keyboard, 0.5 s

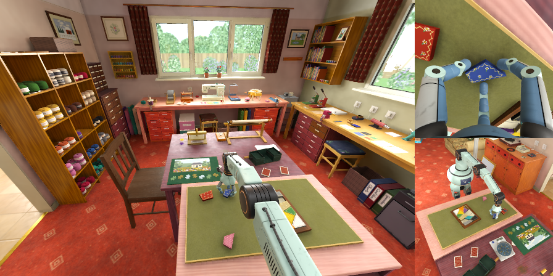R 123 761 661, 0 100 0, 99 0 15, 54, tips 0 -35 147, 30 17 146, -30 17 147. Base. Head -6 30. Camera 794, 0 50 87, 100 0 0

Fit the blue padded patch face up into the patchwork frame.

> d2 f1 x14 thumb 0 7 0 index -6 -3 0 middle 5 -2 0
